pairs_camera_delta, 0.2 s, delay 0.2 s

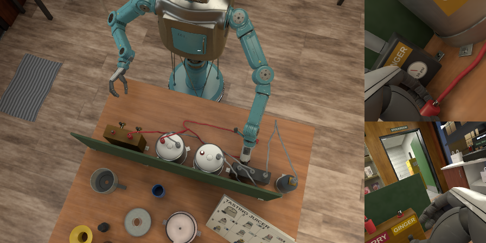R -328 -153 1568, 34 94 8, -91 35 -23, 31, tips 15 24 124, 21 70 125, 4 70 126. L 353 208 1616, 24 37 90, 29 -91 29, 23, tips 15 -28 124, 21 -65 126, 4 -66 125. Base. Camera 2409, -5 -32 -94

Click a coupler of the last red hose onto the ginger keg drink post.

R: grip=-1 thumb thumb_x=+0 thumb_y=+0 thumb_z=+0 index index_x=+0 index_y=+1 index_z=+0 middle middle_x=+0 middle_y=+0 middle_z=-1 | L: position x=+0 y=+0 z=+0 rotation rx=+0.1 ry=+0.0 rz=+0.0 grip=-19 thumb thumb_x=+3 thumb_y=-30 thumb_z=-12 index index_x=-1 index_y=+21 index_z=-8 middle middle_x=+0 middle_y=+10 middle_z=-4 | base forward=+0 left=+0 turn_left=+0.0
